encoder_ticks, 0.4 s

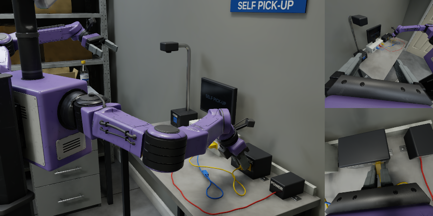R joints 93 107 79 116 -99 -68 -115, 447 -558 53, 48 -26 -84, -47 -88 0, 15. L joints 139 53 52 85 19 -77 124, 544 162 377, 10 -91 -39, -99 -6 -11, 94. Torso joints 661. Camera -507 -898 563, 78 55 -30, 58 -81 0
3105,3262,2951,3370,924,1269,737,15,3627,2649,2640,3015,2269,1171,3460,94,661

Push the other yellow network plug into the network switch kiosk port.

3105,3262,2950,3369,924,1273,730,29,3629,2651,2640,3018,2268,1171,3461,94,661
